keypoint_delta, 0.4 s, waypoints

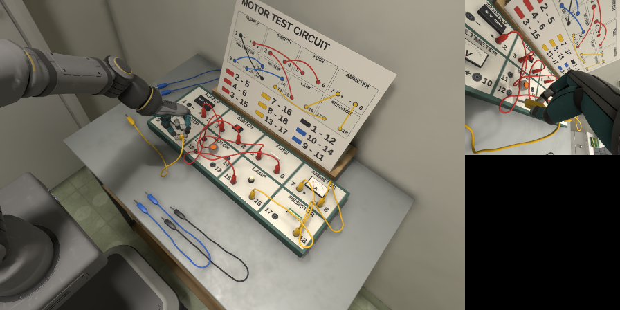R -102 608 443, 11 95 -29, 93 1 38, 0, tips 14 31 104, 13 50 105, 6 38 53. Base. Camera 744, 4 84 54, 100 -4 0

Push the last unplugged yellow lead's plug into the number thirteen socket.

R559553480526450418518450413t502516494i503484494m500500500 B500500500
